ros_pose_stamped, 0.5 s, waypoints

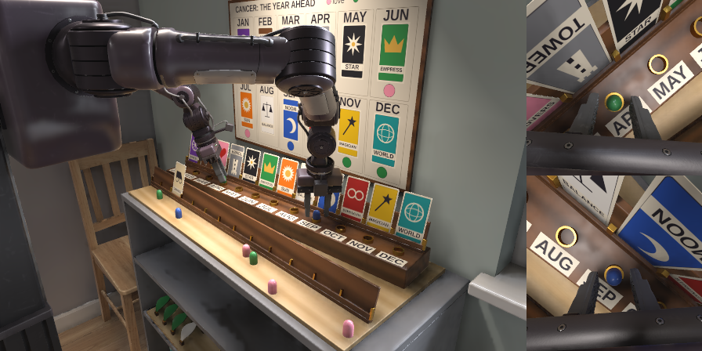R 558 -263 972, 12 13 -98, 71 -71 -1, 38. L 557 130 973, 24 -24 -94, -71 -71 0, 38. Base. Camera -185 -823 1428, 65 67 -36, 71 -71 -2
right_pose: {position: {x: 0.5578, y: -0.2631, z: 0.9718}, orientation: {x: -0.921, y: -0.380, z: -0.081, w: 0.037}}
right_gripper: {position: 0.0381}
left_pose: {position: {x: 0.5566, y: 0.1296, z: 0.9732}, orientation: {x: 0.910, y: -0.378, z: 0.160, w: 0.064}}
left_gripper: {position: 0.0379}
base: {forward: 0.0000, left: 0.0000, turn_left: 0.000}

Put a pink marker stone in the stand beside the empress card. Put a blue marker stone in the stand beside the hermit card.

right_pose: {position: {x: 0.5026, y: -0.2788, z: 1.0033}, orientation: {x: -0.919, y: -0.384, z: -0.083, w: 0.038}}
left_pose: {position: {x: 0.5137, y: 0.1292, z: 1.0044}, orientation: {x: 0.910, y: -0.378, z: 0.161, w: 0.065}}
base: {forward: -0.0001, left: -0.0005, turn_left: 0.000}
